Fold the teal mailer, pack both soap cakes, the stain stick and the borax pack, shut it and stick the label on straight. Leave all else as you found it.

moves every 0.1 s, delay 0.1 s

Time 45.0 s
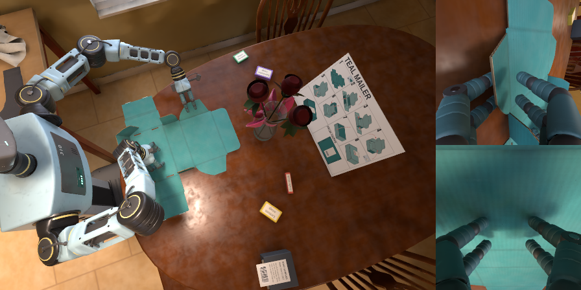C575 R436768306527596510465500594051t518467631i519533631m481533631r481467631e451670246 L471764364533563429512423438021t519518631i519481631m481482631r481518631e379709397

R499506498t501500501 L487490477486506477500
L487491478486507477500i500503499e480529497
L487491479487507477500e483533493
L487490481488508477500i500504499e485536489
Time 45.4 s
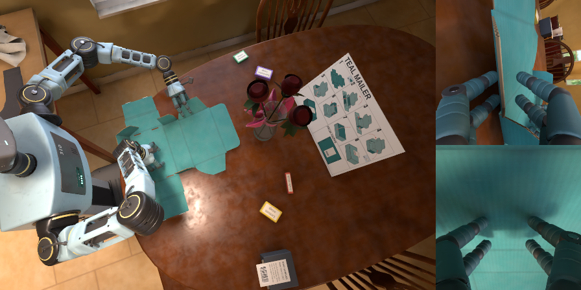C575 R435768306527596510465500594050t518466631i519533631m481533631r481467631e451670246 L467760357543541420487415449023t519518631i519479632m481481631r481518631e370715399

Rt501501501 L487488484489509476500i500505499e488534487
L486487486490509476500m500503499e491533485
L485485489493509475500i500506499m500504499e490529486
L483484491497508474500m500505499e489526487
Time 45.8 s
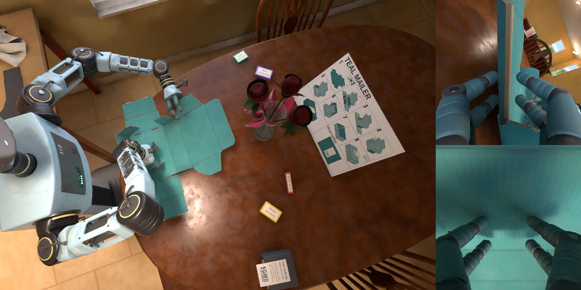C575 R435768305527596510465500594050t519466631i519533631m481533631r481467631e451670246 L462756352543519412460416462022t519518631i519480631m481479632r481518631e365726395

Rt500502500 L482483492500507474500i500505499e487523488
L481483492502507474500m500505499e487518490
L480485493503507474500i500504499
L480486493504507475500m500505499
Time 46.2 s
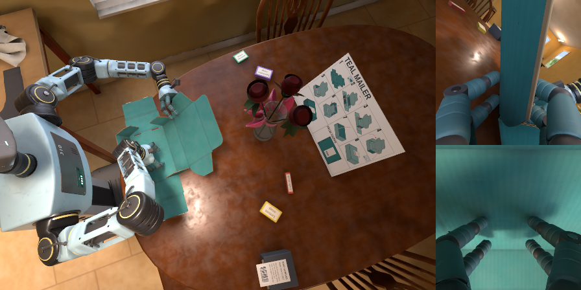C575 R435768305527596510465500594050t519467631i519533631m481533631r481467631e451670246 L456750349539505408432434468019t519518631i519483631m481481631r481518631e359735391

L485491494503505482500
hold
Li500502499
hold
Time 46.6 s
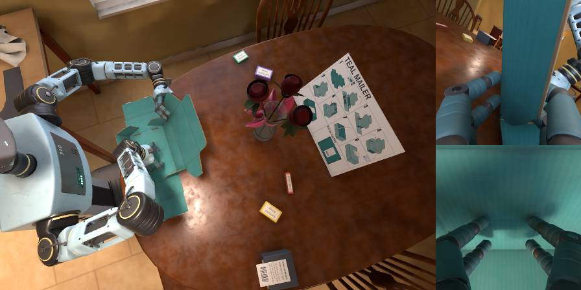C575 R435768305527596510465500594050t519467631i519533631m481533631r481467631e451670246 L452747348535501406419450470018t519518631i519484631m481482631r481518631e357735391

L499499499i500501500
Ri500501500 Lm500503499
L496498498501500496500t500496500i500499500m500501499r500494499
L490495495504500488500m500501500r500494500
L483494493507500481500t500496500m500501500
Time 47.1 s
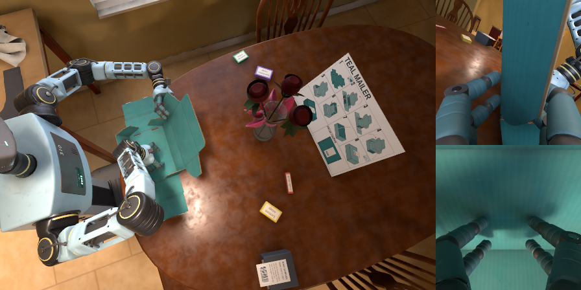C575 R435768305527596510465500594050t519467631i519533631m481533631r481467631e451670246 L451747348534500406418451470018t519517631i519483631m481482631r481517631e357736391

L479493491509501477500t500496500m500501500r500495500
L478494491509501476500t500496500i500501500r500495500
Ri500500501 L479495491509501476500t500496500i500501500r500495500
L480497492508501477500t500496500r500495500
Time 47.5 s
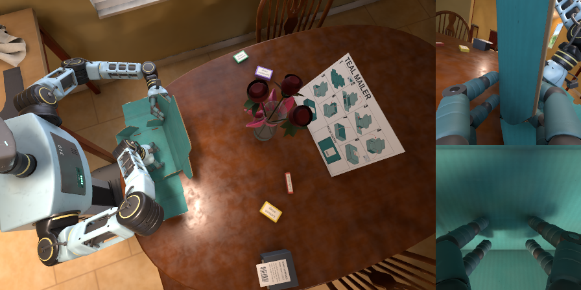C575 R435768305527596510465500594050t519467631i519533631m481533631r481467631e451670246 L445745345534500406409475467015t519512631i519481631m481481632r481510631e351736391

L481498492507501480500t500496500r500495500
L485499493505501485500t500496500
Rt500502500 L491500495503500491500t500499500m500503499r500499499
L498500498501500497500t500497498i500510497m500510497r500493496
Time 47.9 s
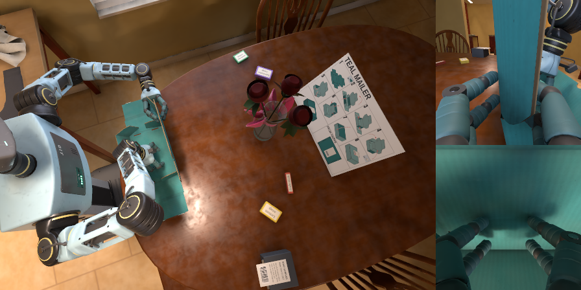C575 R435768305527596510465500594050t519467631i519533631m481533631r481467631e451670246 L439744343534500406406500466011t519507631i519480632m481481632r481505631e344736391

L503500500499500503500t500491495i500520492m500520492r500484491
Rt500503501 L507500501498500506500t500485491i500528486m500528486r500477485
L508502503497500508500t500487492i500525487m500525486r500479485
L507502503497500507500t500490494i500522488m500524487r500478485
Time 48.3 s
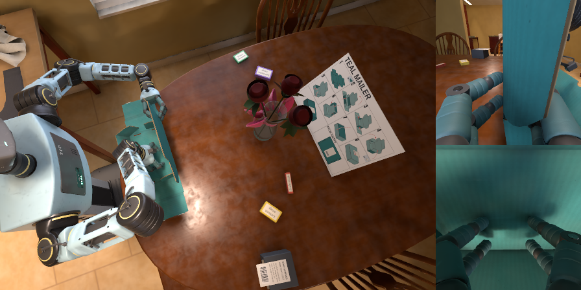C575 R435768305527596510465500594050t518467631i519533631m481533631r481467631e451670246 L439744343534500406406500466000t519502628i519487629m481487630r481501629e345736390

L504502502498500505500m500523488
Rt501502500i500499500
hold
hold
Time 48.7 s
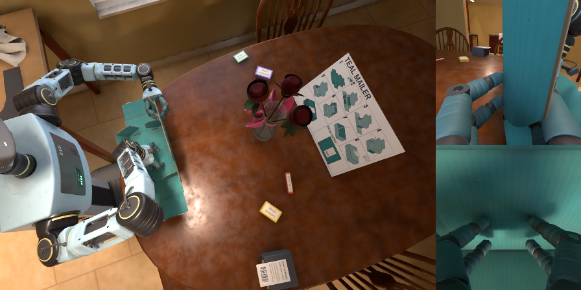C575 R435768305527596510465500594050t518467631i519534631m481533631r481467631e451670246 L441744343534500406406493466000t519501627i519488629m481488629r481501628e347736390

Ri500499500 L499502500
Le501497501
hold
R500507500e501500506 Le501493499
Re501499507 L499503500e502492497
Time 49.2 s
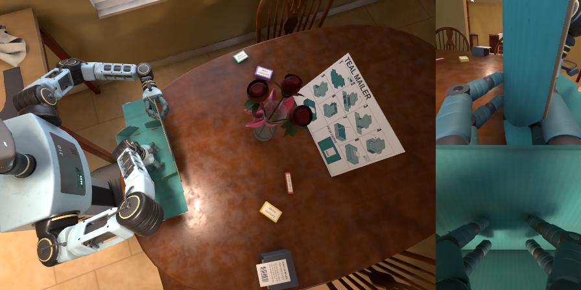C575 R435768305527596510465500594050t519467631i519534631m481533631r481467631e451670247 L441744343534500406406493466000t519501627i519488629m481488629r481501628e347735391

Re502497509 Le502490495
Rt501502501e502497509 Le503489494
Ri500499501e502497510 Le503487494
Re502496510 Le504485493
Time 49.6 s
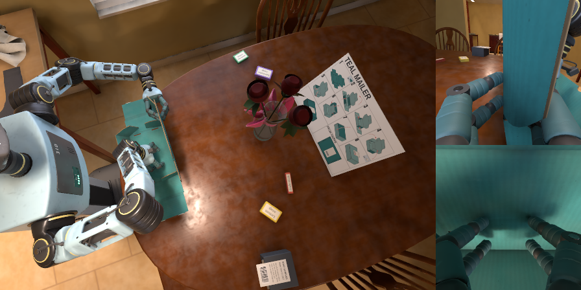C575 R435768305527596510465500594050t519467631i519533631m481533631r481467631e451668249 L441744343534500406406493466000t519501627i519488629m481488629r481501628e347732390

Re502496510 Le505484492
Re501496510 Le505483492
Re501497510 Le506483492
Re500497510 Le506483492
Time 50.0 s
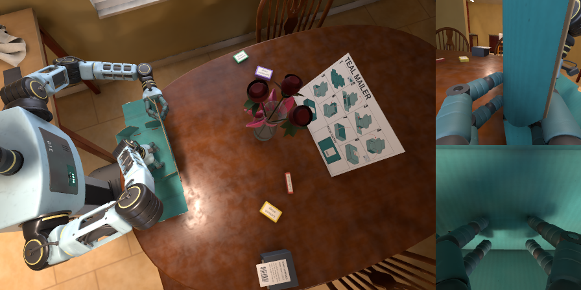C575 R435768305527596510465500594050t519467631i519533631m481533631r481467631e451666252 L441744343534500406406493466000t519501627i519488629m481488629r481501628e348727387

Re500498509 Le507483491
Re500498509 Le507482491
R500507499t500502500e499498508 Le508482491
Re499499508 Le509482491
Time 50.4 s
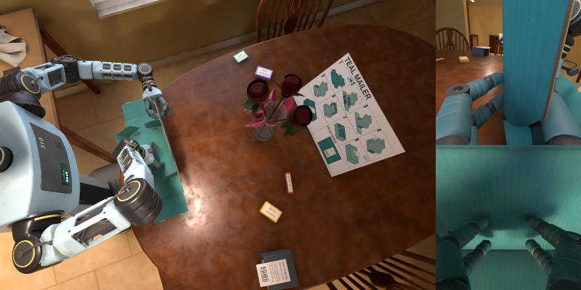C575 R435768305527596510465501594050t519467631i519533631m481533631r481467631e451663254 L441744343534500406406493466000t519501627i519488629m481488629r481501628e350721385

Re498499507 Le508483491
Re498500506 L499502500e508485492
R500506499t501503500e498501504 Le507488494
Re499502502
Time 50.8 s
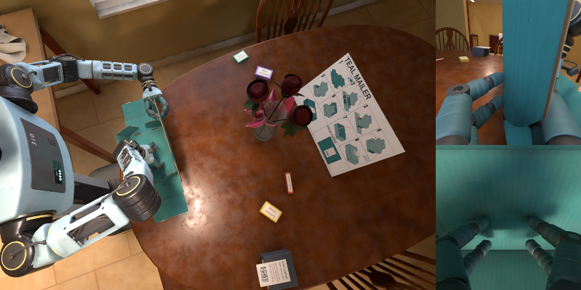C575 R435768305527596510465500594050t518467631i519533631m481533631r481467631e451661257 L441744344534500406406493466000t519501627i519488629m481488629r481501628e353715382

hold
Re499503502 Le503496498
hold
hold
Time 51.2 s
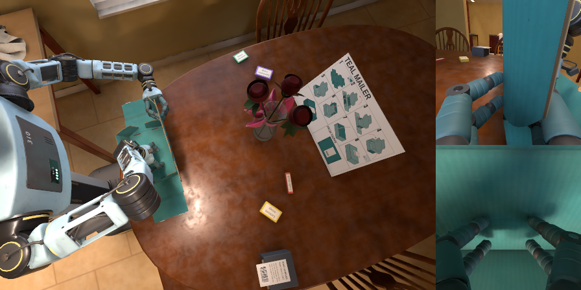C575 R435768305527596510465500594050t519467631i519533631m481533631r481467631e451660257 L441744344534500406406493466000t519501627i519488629m481488629r481501628e354713381

hold
hold
R500479499t501495501i500506501m500507500r500492501e507495486 Le500500500
R500452498501501500500t501480501i500521500m500519500r500481500
R501428495504501502500t500467499i500533499m500530500r500470500
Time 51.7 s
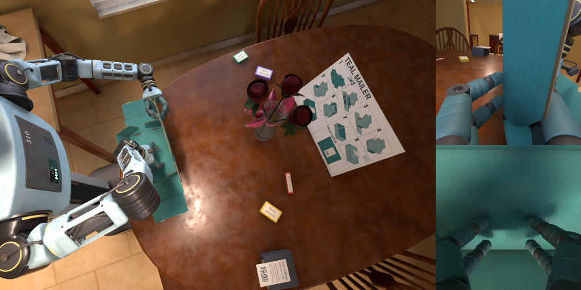C575 R435768305527596510465500594051t519467631i519534631m481534631r481466631e451660257 L441744344534500406406493466000t519501627i519488629m481488629r481501628e355712381

R500422488507501505500t499472499m500528500r500473500 Lt500491495r500477484
R500433477514501512500t499485499i500517499m500518499r500482499
R501448466521502518500
R501466460526504524500e500498381
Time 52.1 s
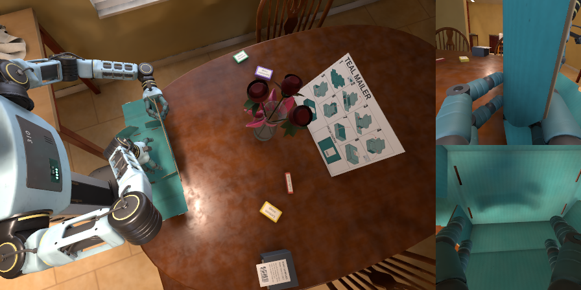C575 R435744302522596517466491594112t519434631i519565631m481564632r481437632e455646241 L441744344534500406406493466000t519501628i519488629m481488629r481501628e354712381

R500478459527506526500e487521373
R500486463525508529500e473538384
R502491468521511530500e463546401
R505495473518513531500e460542423
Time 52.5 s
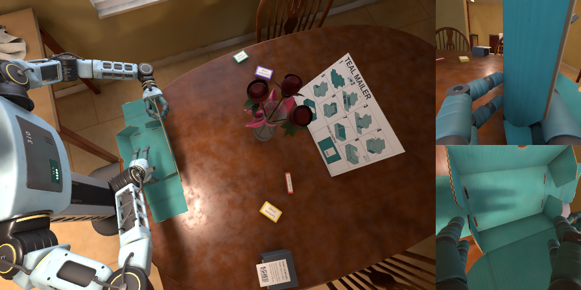C575 R435735290496590543479457588112t519434631i519567631m481565631r481434631e453649201 L441744344534500406406493466000t519501628i519488629m481488629r481501628e354712381

R506499476515515532500
R507500479513516533500
R506502482511516534500
R506502484510516534500
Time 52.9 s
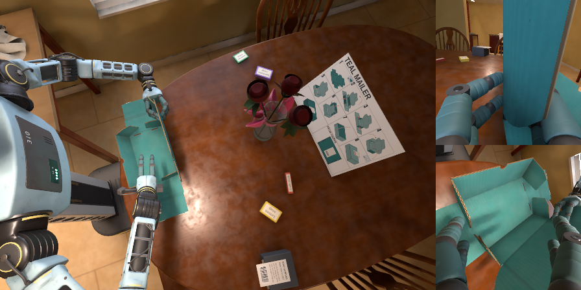C575 R436734282474575561512440579112t519434631i519567631m481566631r481434631e441661179 L441744344534500406406493466000t519501628i519488629m481488629r481501628e354712381

R506503486509516534500
R506503487508516534500
R505504488507516535500
R505504488506516535500
